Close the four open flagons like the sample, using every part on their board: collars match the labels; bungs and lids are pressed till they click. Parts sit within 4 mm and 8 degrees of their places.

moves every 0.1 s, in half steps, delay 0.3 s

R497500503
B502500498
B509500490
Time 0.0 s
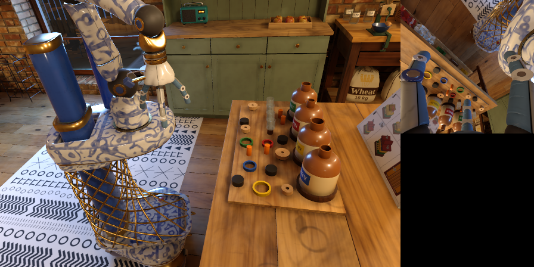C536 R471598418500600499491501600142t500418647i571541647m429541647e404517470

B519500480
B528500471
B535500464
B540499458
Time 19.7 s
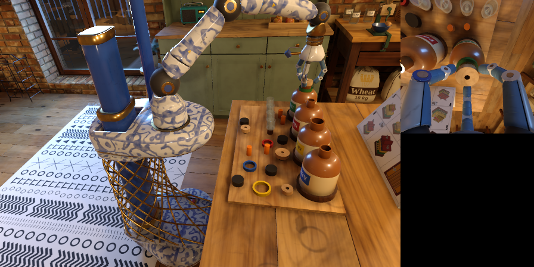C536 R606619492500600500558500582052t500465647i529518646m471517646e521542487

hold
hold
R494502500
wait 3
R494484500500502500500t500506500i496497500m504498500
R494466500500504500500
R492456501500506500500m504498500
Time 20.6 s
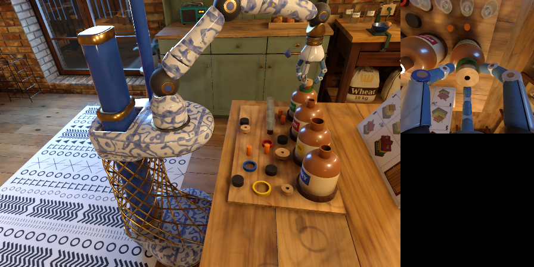C536 R606619492500600500558500582054t500465647i530518646m470517647e521541487

R484460501500506500500t500506498i493496498m508496498
R457478503500506500500t500501500i499500500m501499500
R428498506500506500500
R408514508500506500500t500498501i502501501
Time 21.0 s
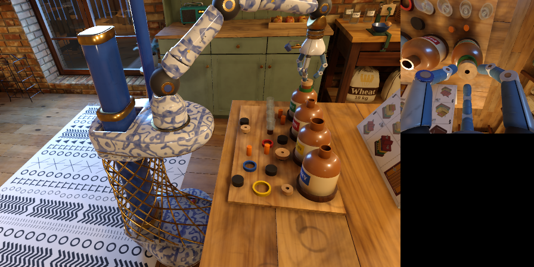C536 R604610492500600500561500579039t500472646i524514646m476514646e519539487

R402524508500506500500
R406538507498506501500
R416552506499506503500
R433570507501506502500
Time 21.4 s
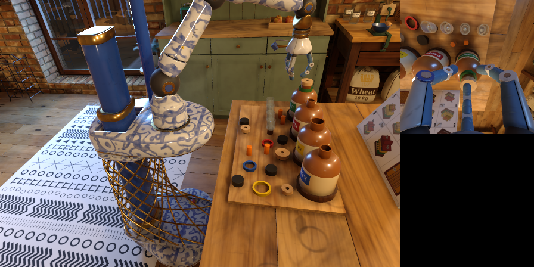C536 R588613493501600501564499577042t500471647i525515646m475514647e504528486

R449582506501506502500
R466588505e538524521
R480584502500502500500
R492562501
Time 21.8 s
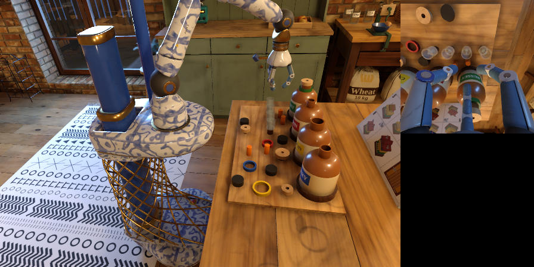C536 R573629495500600501568500574042t500471647i525515646m475514647e498524485

R496536499
R496516499
hold
hold
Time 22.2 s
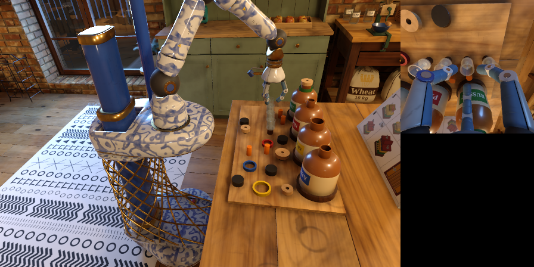C536 R572640495500600500568500573042t500471647i525515646m475514647e502527488

hold
hold
hold
R498500501
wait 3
R498516501t500506500i496498500m504498500
R500532500
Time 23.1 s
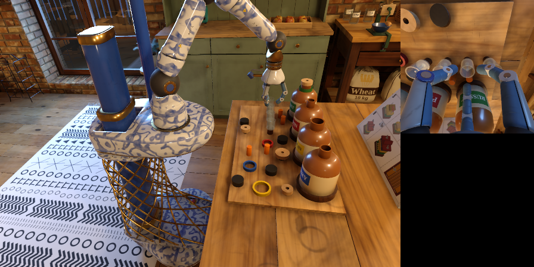C536 R572640495500600501568499573042t500471647i525515646m475514647e502527488

R500536500t500506500i496498500m505498500
R496528501t500506500i496498500m505498500
R496516499t500506500i496498500m504498500
Rt500502499i499499499m502499499
